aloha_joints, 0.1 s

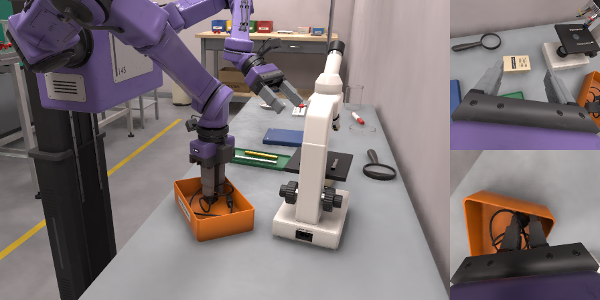R joints 119 34 39 121 -68 -59 115, 400 -157 829, 0 -1 -100, 44 90 -1, 19. L joints 123 42 49 129 18 52 83, 526 71 984, 75 -33 -58, -41 -91 0, 75. Torso joints 733. Base. Camera 659 -884 1226, -28 89 -36, 95 30 0
[2.153, 0.725, 0.849, 2.260, 0.315, 0.909, 1.447, 0.80, 2.082, 0.602, 0.676, 2.115, -1.191, -1.027, 2.014, 0.20, 0.733, 0.000, 0.000, 0.000]

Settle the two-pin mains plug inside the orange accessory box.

[2.154, 0.723, 0.850, 2.260, 0.317, 0.910, 1.446, 0.80, 2.094, 0.612, 0.671, 2.122, -1.189, -1.030, 2.010, 0.20, 0.733, 0.000, 0.000, 0.000]
